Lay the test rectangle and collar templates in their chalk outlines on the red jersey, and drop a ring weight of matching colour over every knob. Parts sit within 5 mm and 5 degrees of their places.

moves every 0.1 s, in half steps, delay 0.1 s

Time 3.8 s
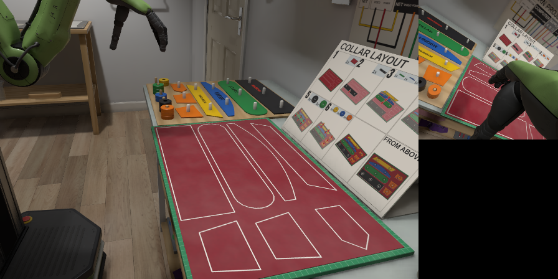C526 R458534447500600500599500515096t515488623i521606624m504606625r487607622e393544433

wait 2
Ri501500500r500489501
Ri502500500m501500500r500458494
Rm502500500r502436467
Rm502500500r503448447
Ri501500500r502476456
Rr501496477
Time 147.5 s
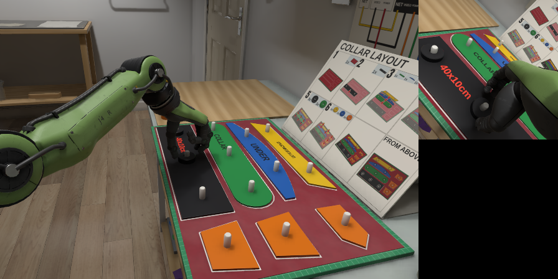C526 R490585413500600499583500556048t515515624i524578625m506579626r490540566e435552335

R487438545502492501500
R487468552500486500500
R489494542500486500500
R495502521
R499500504
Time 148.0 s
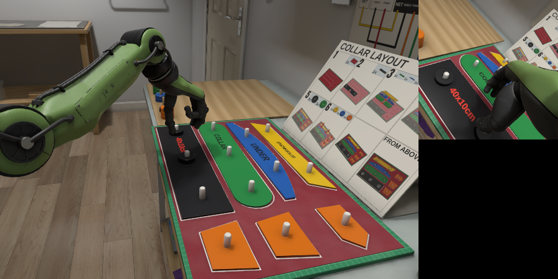C526 R488575423500600500578500563048t515515624i524578625m506579626r490540566e435547345

hold
hold
B504500504
B515500515
B531501529
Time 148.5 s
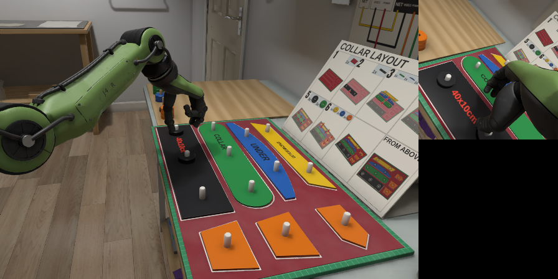C526 R486575426500600501577499564048t515515624i524578625m506579626r490540566e435547346

R500506510 B545501538
B554501544
B556502549
B552502550
B543501541
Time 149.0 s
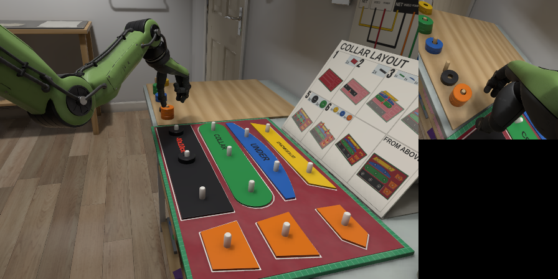C526 R473576474500600500564500577048t515515624i524578625m506579626r490540566e436547382

B530500527
R500496494 B514500513
R504494492
R501494492
hold
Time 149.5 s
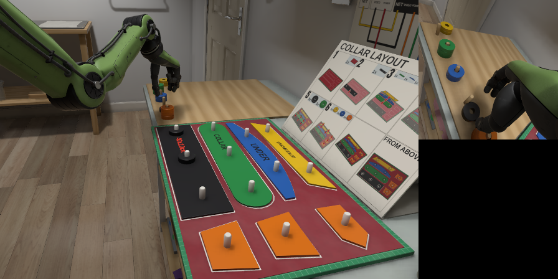C526 R467575491500600500559500580048t515515624i524578625m506579626r490540566e435547402

hold
hold
hold
hold
hold
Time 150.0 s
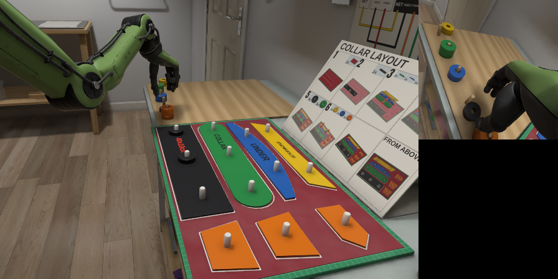C526 R466575491500600500559500581048t515515624i524578625m506579626r490540566e435547402

hold
R502516509
R504530512500498500500
R503538510500496500500
R501540504
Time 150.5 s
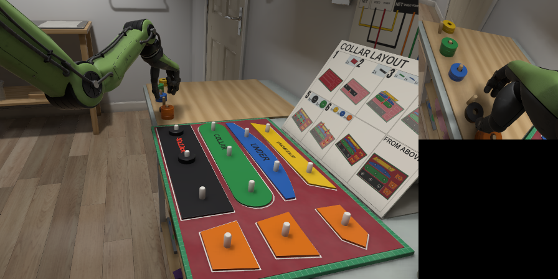C526 R466580493500600500558500581048t515515624i524578625m506579626r490540566e434546403

R500542500500498500500
R499542498500498500500
R500536500500498500500
R500530500
R500516500
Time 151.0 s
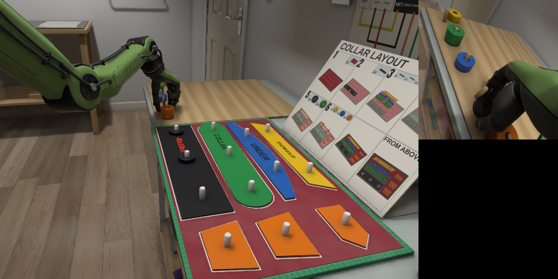C526 R466590493500600500556500583048t515515624i524578625m506579626r490540566e433548402

hold
hold
Rt500505500i500495500m500495500
hold
Ri500495500m500495500
Rt500505500i500495500m500495500
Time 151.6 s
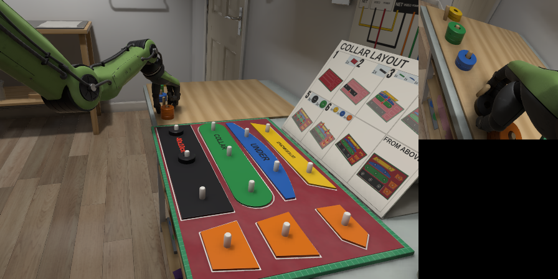C526 R466591493500600500556500583042t515518625i524574625m506575625r490540566e433548402

Ri500495500m500495500
Rt500505500i500495500m500495500
Rt500501500i500495500m501500500
Rt500505499i500499500m500498499
Rt501510498i500498499m500497498r500500498
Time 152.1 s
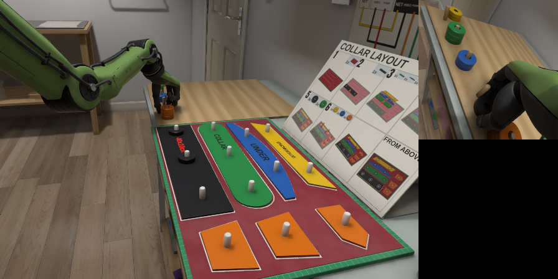C526 R466591493500600500556500583036t515519625i524569626m506571626r490540566e433548402

Rt501514497i499496498m500494498r500500497
R500490500
R501470502i499494499r500500497
R501440502502502499500m500494499r500500497
R500412500500504500500t501508499i500495500m500495499
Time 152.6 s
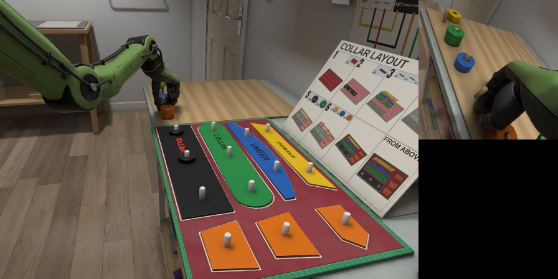C526 R466587493500600500557500582034t515521624i524570625m506571625r490540562e433548402

R498416478500508500500t501509499r500500497
R494446443500512500500t501510498m500494498
R493484425500514500500t501512498i499494498r500501497
R496510438500510500500
R497518464r500501498
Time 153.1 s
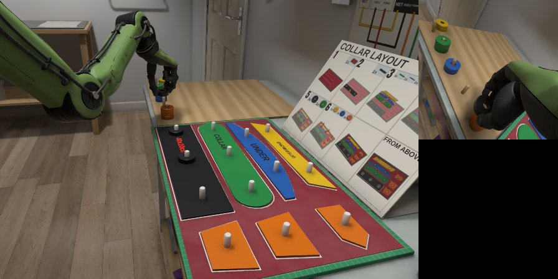C526 R466574482500600501564499577034t515521624i524570625m506571625r490541558e436550396

R500512487498502501500r500501498
hold
hold
hold
hold
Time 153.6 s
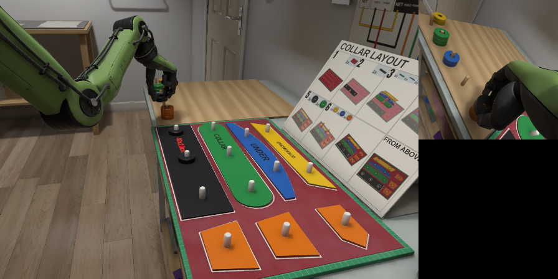C526 R466576479500600500565500576034t515521624i524570625m506571625r490542556e436553392

B499500499
B496500492
R499498498 B490500479
R499498496500500500500 B482501464
R500496494 B474501450
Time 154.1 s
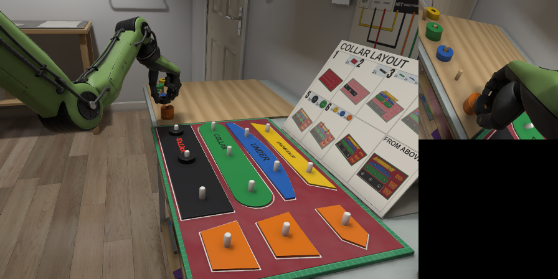C526 R470576472500600500568500573034t515521624i524570625m506571625r490542556e437553388

R502496493 B469502440
B465502433
B463502429
B462502428
R498498499 B464503428
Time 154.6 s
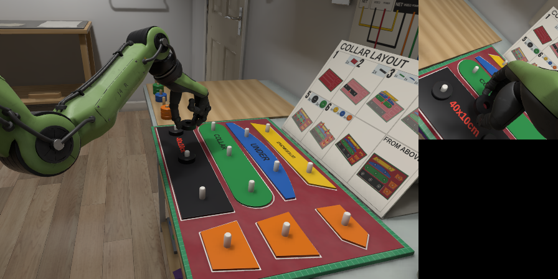C526 R492576424500600500584500555034t515521624i524570625m506571625r490542556e440553353

B466502434
B471502445
B476501456
R500500504 B483501468
R500500504 B491501483
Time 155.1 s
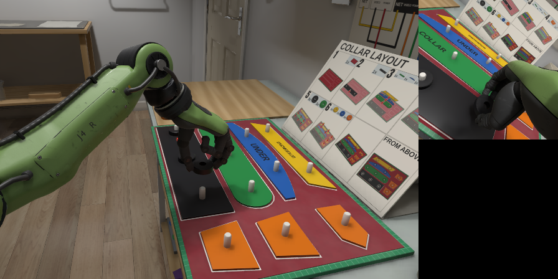C526 R500576379500600500593500536034t515521624i524570625m506571625r490542556e434553318

hold
R502500505
hold
hold
hold
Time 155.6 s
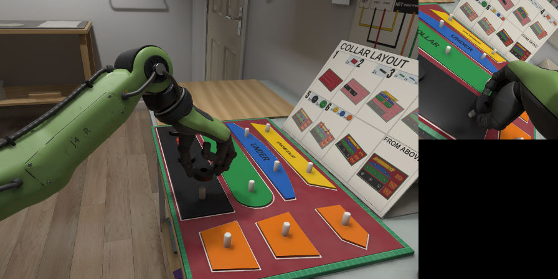C526 R501576376500600500594500534034t515521624i524570625m506571625r490542556e433552314

hold
hold
R499518504498496499500
R495538507498492499500
R496548505498492499500
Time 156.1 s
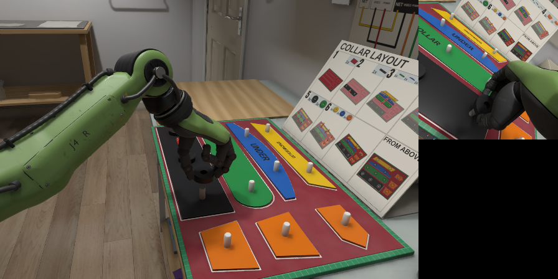C526 R501578376500600499593500536034t515521624i524570625m506571625r490542556e432553314

R499548504500494500500
R499540502500496500500
R498530499t502512498r500501500
R498514499
hold
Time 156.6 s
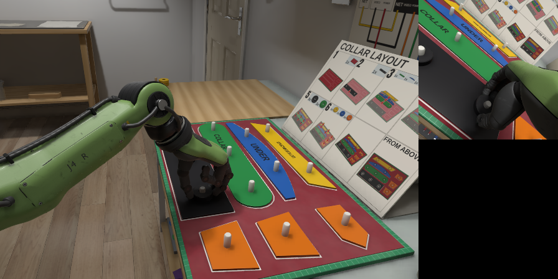C526 R500589376500600499592500540034t515521624i524570625m506571625r490543556e430555313

hold
R500500500t501506499i499497499m500497499
Rt499500500i500499500m500499500
Rt500498500i500501500m500502500
Rt500497500i500503500m500503500
Rt500497500i500504500m500504500
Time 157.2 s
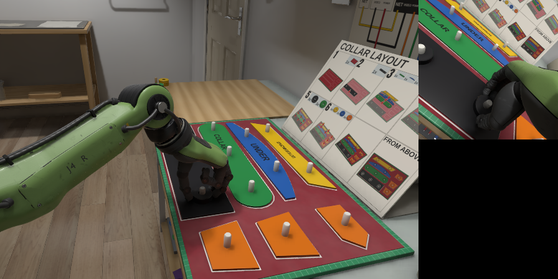C526 R500589376500600499592500540037t515519625i524571625m506572625r490543556e429555313

Rt500495500i500506500m500506500r500499502
Rt500497500i500505500r500498506
Ri500504500r500497507
Rr500498506
Rr500499505
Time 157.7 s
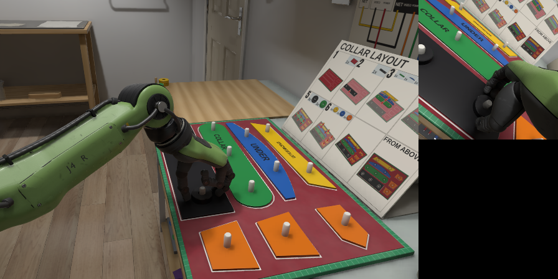C526 R500589376500600499592500540048t516515625i524578625m506578625r490540562e429555313

R499490502t499500500r500500503
R499472502500502500500
R501450509
R504432523502500501500
R506440539502494501500
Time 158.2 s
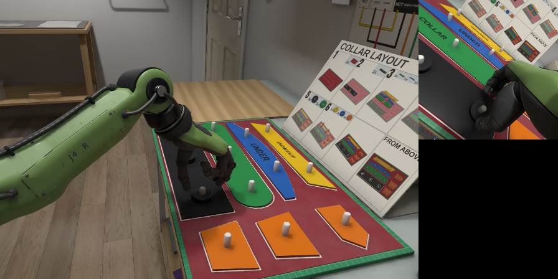C526 R500582378500600499592500539048t515515624i524578625m506578625r490540565e431554314

R506470550500490500500
R505494541500490500500
R503500520
hold
hold
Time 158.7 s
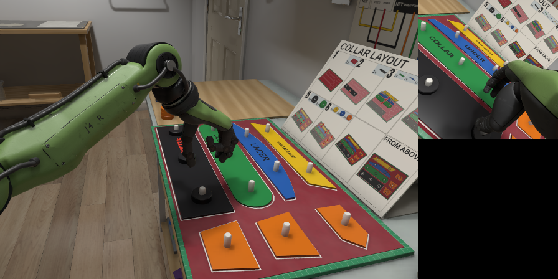C526 R502576386500600500589500545048t515515624i524578625m506578625r490540566e433549323

hold
B503500503
B510500512
B521500524
R501502507 B532501533
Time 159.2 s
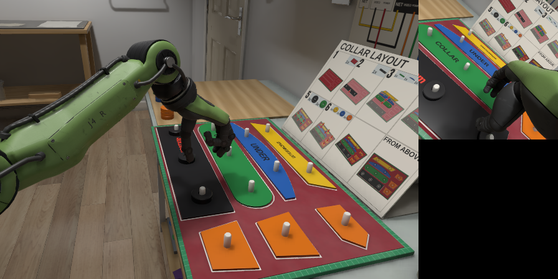C526 R500575394500600501588500548048t515515624i524578625m506578625r490540566e434550326

R503504508 B542501540
B550501550
R501502503500500500500 B556502559
R498500503 B560503568
B562503572
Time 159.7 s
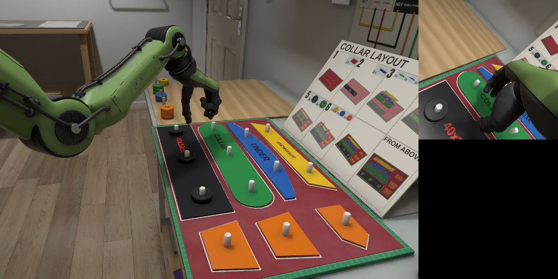C526 R494576446500600501576500565048t515515624i524578625m506578625r490540566e443549363

B562503572
B561503571
B557503568
B552502562
B544501553
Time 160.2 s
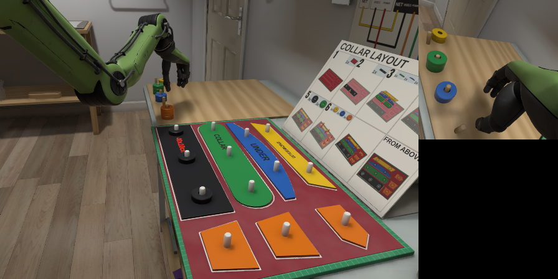C526 R470576510500600500556500583048t515515624i524578625m506578625r490540566e443549416

B536501543
B525500532
R501496494 B514500518
hold
hold
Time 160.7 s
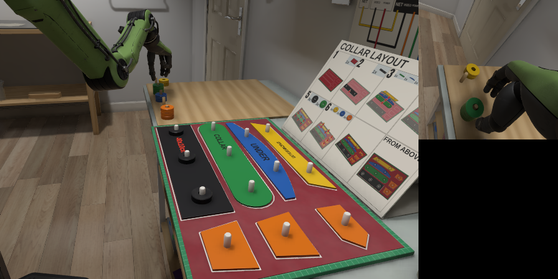C526 R455576536500600500546500589048t515515624i524578625m506578625r490540566e437549443

R501498497
R500500500500500500500
R499502503
hold
hold
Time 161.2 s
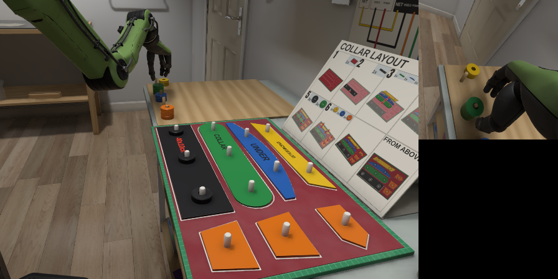C526 R455576535500600500546500589048t515515624i524578625m506578625r490540566e437550443

hold
hold
R495512508500498500500
R492526514500494500500
R493534511
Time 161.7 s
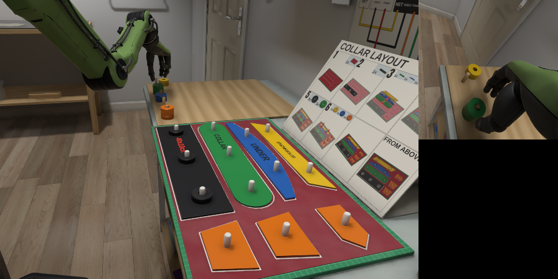C526 R454578536500600500545500589048t515515624i524578625m506578625r490540566e437549443

R497536507
R500532500500498500500
R500522500
R499512498
hold
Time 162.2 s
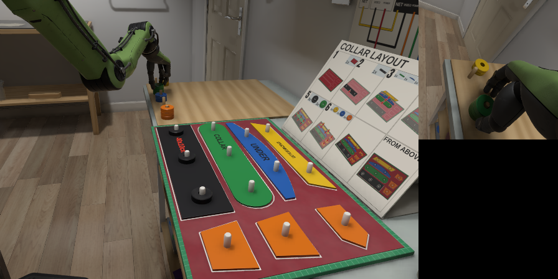C526 R454585537500600500543500590048t515515624i524578625m506578625r490540566e436550443

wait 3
Rt500505500i500496500m500496500
Ri500495500m500495500
Rt500505500m500495500
Rt500505500i500495500m500495500
Rt500504500i500496500m500495500
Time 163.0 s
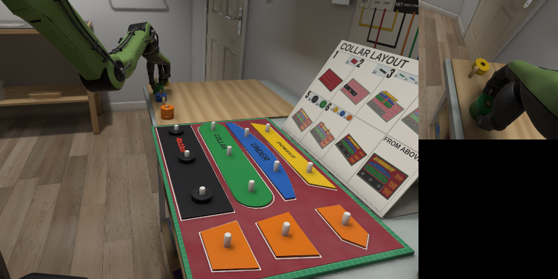C526 R454585537500600500543500590040t515519625i524574625m506574625r490540566e436550443

Rt500499500i500496500m500498500
Rt500502499i499500500
Rt501507499i499498500m500497499r500500499
Rt501513498i499497500m500496499r500500497
Rt501513498i499495499m500495498
R498496501t501513498i499494499m500493498r500500497
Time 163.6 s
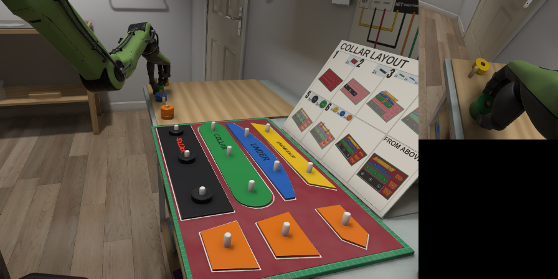C526 R454585537500600500543500590035t515521624i524571626m506572625r490540564e436550443

R498480501r500500497
R501458502500502500500
R503432501500504500500r500500497
R507416496500506500500
R534430479500516500500t500512497r500501497
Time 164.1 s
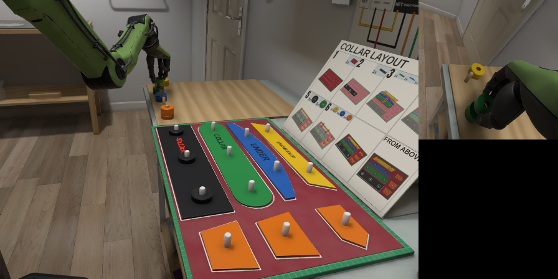C526 R454577537500600500544500590034t515522625i523571626m506571625r490540560e436549445

R562458463500528500500
R577484454500534500500
R582494453500534500500r500501499
R580500454500534500500
R576504455500536500500
